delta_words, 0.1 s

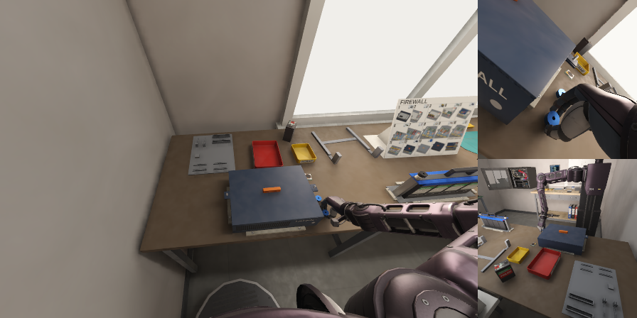R 354 645 290, 0 100 0, -8 0 100, 20, tips 13 20 105, 20 53 106, 5 53 106, -9 34 55, -18 32 50. Base. Head -12 48. Camera 661, 0 74 67, 100 0 0

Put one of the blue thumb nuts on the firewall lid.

R right 0 tipaway 0 close 16t500502499i500496500m500495500r500500500l500500500 B500500500
